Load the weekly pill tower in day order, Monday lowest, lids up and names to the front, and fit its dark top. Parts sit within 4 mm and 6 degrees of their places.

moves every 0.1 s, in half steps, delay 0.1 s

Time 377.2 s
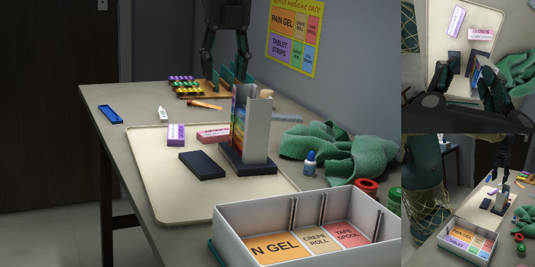C521 R511558487501600500598499518055e471471378

R441564546500510500500
R449576547500510500500e511518547
R457582546502508500500e517528550
R465582545502508500500e515528552
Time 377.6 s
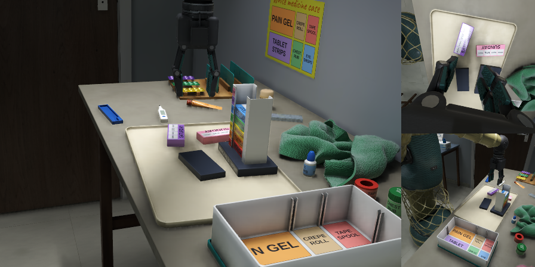C521 R499573497501600499599499510055e473474388

R468576541500508500500e513526554
R474566536500506500500
R481554526502506500500
R488530515
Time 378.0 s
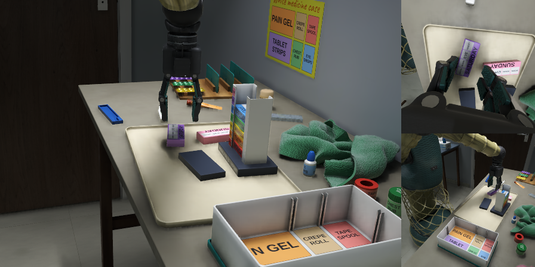C521 R492590506501600500600499505055e475479399

hold
R500498500
hold
R500502500
